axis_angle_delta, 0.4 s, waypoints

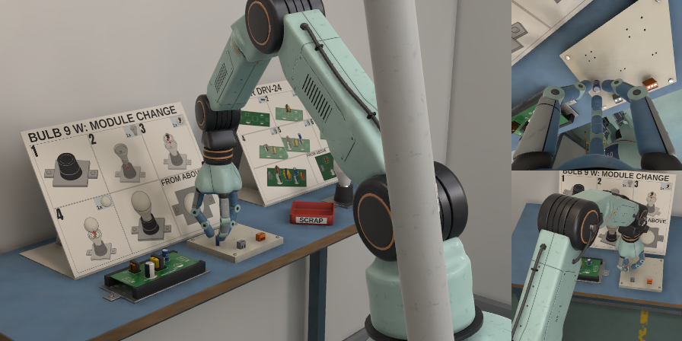R 405 -359 45, 0 0 -100, -99 -15 0, 19, tips 0 -17 147, 15 9 147, -15 9 146. Camera -195 1038 607, 34 -90 -27, -94 -35 0

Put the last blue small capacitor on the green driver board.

position: 0.0 0.0 -1.1; gripper: 1.9; thumb: 0.0 0.0 0.0; index: 0.0 0.0 0.0; middle: 0.0 0.0 0.0
